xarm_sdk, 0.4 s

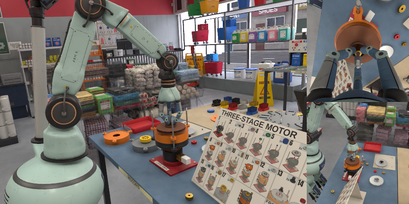R 375 -86 999, 0 0 -100, 100 -1 0, 13, tips 0 -14 147, 13 8 146, -13 7 146. Base. Camera -186 -898 1327, 50 83 -24, 85 -53 -8
arm.set_servo_cartesian([374.9, -86.0, 998.5, -179.8, -0.2, 89.6])
arm.set_gripper_position(78)
arm.move_thumb(0.0, -14.3, 146.6)
arm.move_index(13.0, 7.6, 146.5)
arm.move_middle(-12.5, 6.9, 146.4)
base.move(0.0, 0.0, 0.0)

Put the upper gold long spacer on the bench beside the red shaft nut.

arm.set_servo_cartesian([374.9, -85.9, 1035.1, -179.8, -0.2, 89.6])
arm.set_gripper_position(0)
arm.move_thumb(0.0, -8.9, 144.3)
arm.move_index(6.5, 3.8, 143.5)
arm.move_middle(-6.5, 3.6, 143.4)
base.move(0.0, 0.1, 0.0)
